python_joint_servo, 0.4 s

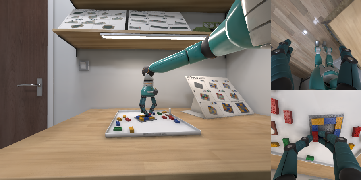R joints 103 103 -88 96 104 -76 -56, 468 -490 35, 0 1 -100, 35 94 1, 13, tips 0 -16 145, 12 14 146, -12 14 146. L joints 138 69 -84 103 -63 95 -26, 470 156 219, 0 0 -100, 0 -100 0, 126, tips 0 75 145, 12 -74 147, -12 -74 147. Torso joints 384. Base. Head -46 0. Camera 158 -64 161, 70 -72 0, -72 -70 0
right.servo_j([1.806, 1.795, -1.540, 1.668, 1.816, -1.324, -0.970])
right.gripper.move(0.013)
right.move_thumb(0.000, -0.016, 0.145)
right.move_index(0.012, 0.014, 0.146)
right.move_middle(-0.012, 0.014, 0.146)
left.servo_j([2.405, 1.212, -1.474, 1.804, -1.104, 1.659, -0.451])
left.gripper.move(0.126)
left.move_thumb(0.000, 0.075, 0.145)
left.move_index(0.012, -0.074, 0.147)
left.move_middle(-0.012, -0.074, 0.147)
torso.move(0.384)
base.move(0.000, 0.000, 0.000)
head.move(-0.800, -0.001)

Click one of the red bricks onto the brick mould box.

right.servo_j([1.806, 1.792, -1.537, 1.670, 1.815, -1.326, -0.964])
right.gripper.move(0.000)
right.move_thumb(0.000, -0.014, 0.145)
right.move_index(0.012, 0.013, 0.146)
right.move_middle(-0.012, 0.013, 0.147)
head.move(-0.798, -0.001)
